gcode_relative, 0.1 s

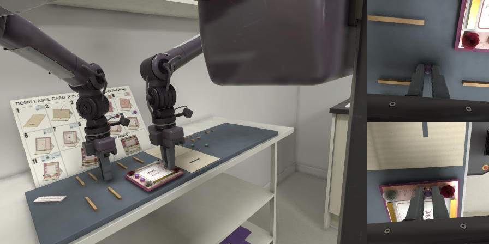R 378 36 941, 1 -1 -100, -100 -3 -1, 12. L 487 189 932, 0 0 -100, -100 0 0, 11. Base. Camera -128 386 1221, 75 -62 -24, -65 -75 -8

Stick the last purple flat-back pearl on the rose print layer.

T1 G91 G1 X0.0 Y0.0 Z0.0 A0.0 B0.0 C0.0 S27.1
T2 G91 G1 X0.0 Y0.0 Z0.0 A0.0 B0.0 C0.0 S8.8
